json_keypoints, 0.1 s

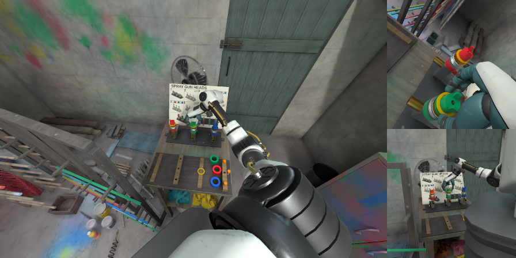R 513 -438 972, 4 -2 -100, 73 69 2, 34, tips 15 22 124, 23 72 126, 7 71 126, -10 42 60, -22 41 54. Base. Head -40 45. Camera 55 -58 1538, 54 -45 -71, -64 -77 0
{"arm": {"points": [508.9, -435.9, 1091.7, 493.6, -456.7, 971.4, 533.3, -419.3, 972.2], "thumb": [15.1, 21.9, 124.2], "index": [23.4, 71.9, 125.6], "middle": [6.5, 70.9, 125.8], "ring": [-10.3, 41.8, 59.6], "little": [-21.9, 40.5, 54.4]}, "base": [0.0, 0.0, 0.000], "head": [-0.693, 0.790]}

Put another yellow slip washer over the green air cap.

{"arm": {"points": [509.1, -435.9, 1091.7, 499.1, -451.6, 971.5, 528.0, -424.4, 972.1], "thumb": [15.1, 23.9, 124.2], "index": [23.4, 70.4, 125.6], "middle": [6.5, 68.6, 125.6], "ring": [-10.5, 42.0, 59.4], "little": [-21.0, 40.5, 54.8]}, "base": [0.0, -0.1, 0.000]}
